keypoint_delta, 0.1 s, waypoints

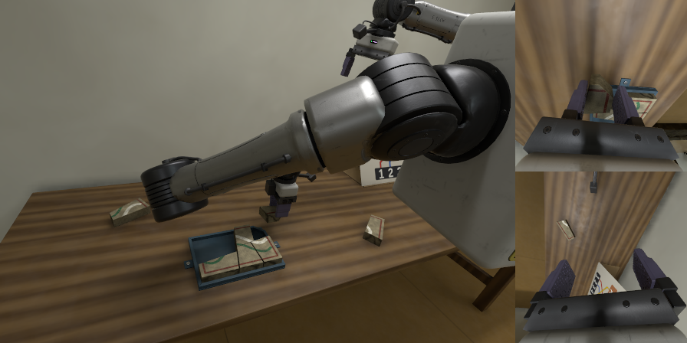R 304 69 753, -15 99 -1, -75 -11 65, 94. L 111 447 621, 0 100 0, 28 0 -96, 42. Base. Camera 536, 5 47 88, 99 -10 0

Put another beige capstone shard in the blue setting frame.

R500500500 L493500497506500512492500486 B500500500
